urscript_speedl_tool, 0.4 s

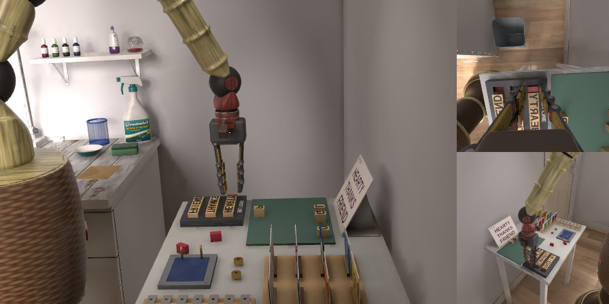R -21 492 1452, 0 100 0, 100 0 -10, 30. Base. Camera 550, -2 27 96, 100 6 0

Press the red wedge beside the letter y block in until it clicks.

speedl(in_tool([0.000, 0.000, 0.027, 0.00, 0.00, 0.00]), a=5)
rq_move(197)
set_base([0.000, 0.000, 0.000])
